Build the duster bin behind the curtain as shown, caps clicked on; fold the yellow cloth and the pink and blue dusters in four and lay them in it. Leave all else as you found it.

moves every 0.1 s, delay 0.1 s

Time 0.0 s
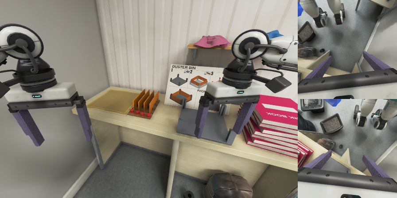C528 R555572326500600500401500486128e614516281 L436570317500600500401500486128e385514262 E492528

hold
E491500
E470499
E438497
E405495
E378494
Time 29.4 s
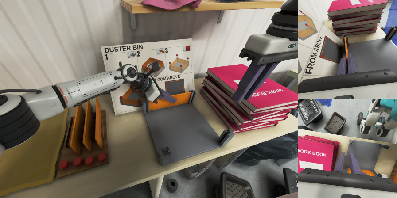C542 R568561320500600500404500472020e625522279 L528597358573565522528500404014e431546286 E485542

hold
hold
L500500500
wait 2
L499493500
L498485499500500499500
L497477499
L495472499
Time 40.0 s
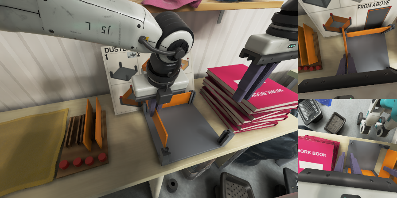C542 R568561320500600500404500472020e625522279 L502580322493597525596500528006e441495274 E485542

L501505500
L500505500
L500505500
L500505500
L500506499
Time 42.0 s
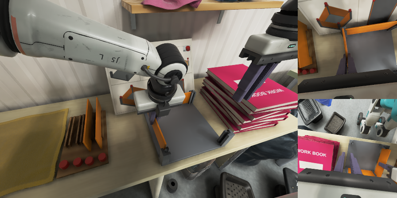C542 R568561320500600500404500472020e625522279 L502592322493597525596500528006e443499277 E485542

L500506501
L500505500
L500505500
L500505500
L500506500
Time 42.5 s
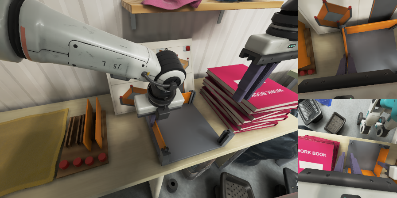C542 R568561320500600500404500472020e625522279 L502595322493597525596500528006e444501278 E485542

L500506500
L500505500
L500504500
L500504500
L500503500
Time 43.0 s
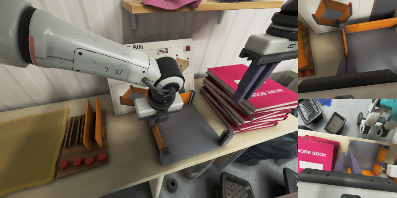C542 R568561320500600500404500472020e625522279 L502598322493597525596500528006e444502279 E485542

L500503500
hold
hold
L500500500
hold
hold
hold
L500500500500500500515
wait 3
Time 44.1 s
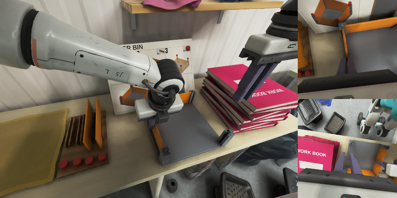C542 R568561320500600500404500472020e625522279 L502599322493596525596500528006e444502279 E485542

hold
hold
hold
hold
L500499500
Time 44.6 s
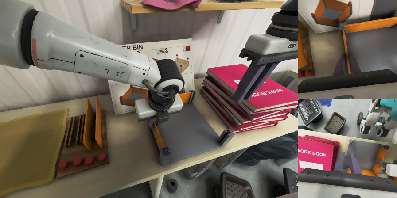C542 R568561320500600500404500472020e625522279 L502599322492596525596500528021e444502279 E485542

L500495500
L500489500
L500480500
L500474500
L500482500
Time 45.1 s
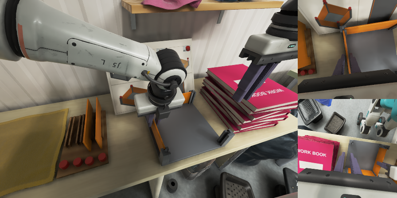C542 R568561320500600500404500472020e625522279 L502592322493596525596500528021e444500278 E485542

Re499506504
Re499510506
hold
Re499508504
hold
